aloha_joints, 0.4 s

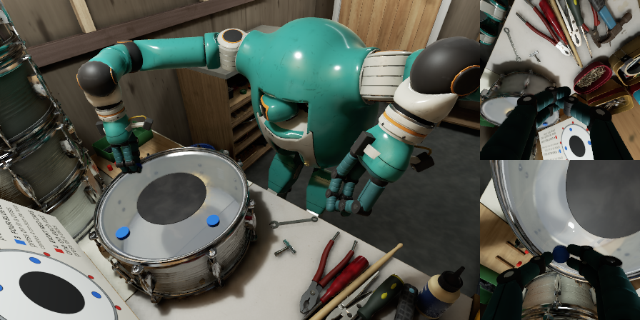R joints 101 67 -60 100 95 -99 10, 517 -213 941, -1 0 -100, 69 72 0, 20, tips 0 -19 145, 12 19 146, -12 18 147. L joints 135 114 -91 131 -69 72 88, 411 290 1028, 31 -26 -91, 74 67 6, 0, tips 0 -1 139, 12 7 141, -12 0 145. Torso joints 404. Base. Camera 718 377 1378, -55 -54 -64, -65 75 -7
[2.359, 1.981, -1.596, 2.289, -1.207, 1.258, 1.530, 0.00, 0.000, -0.001, 0.139, 0.012, 0.007, 0.141, -0.012, 0.000, 0.145, 1.757, 1.174, -1.039, 1.740, 1.660, -1.730, 0.167, 0.16, 0.000, -0.019, 0.145, 0.012, 0.019, 0.146, -0.012, 0.018, 0.147, 0.404, 0.000, 0.000, 0.000]

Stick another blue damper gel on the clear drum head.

[2.359, 1.982, -1.597, 2.289, -1.207, 1.257, 1.529, 0.00, 0.000, 0.007, 0.142, 0.012, -0.006, 0.147, -0.012, -0.007, 0.148, 1.747, 1.170, -1.041, 1.744, 1.652, -1.718, 0.172, 0.04, 0.000, -0.015, 0.144, 0.012, 0.016, 0.146, -0.012, 0.014, 0.146, 0.404, 0.000, 0.000, 0.000]
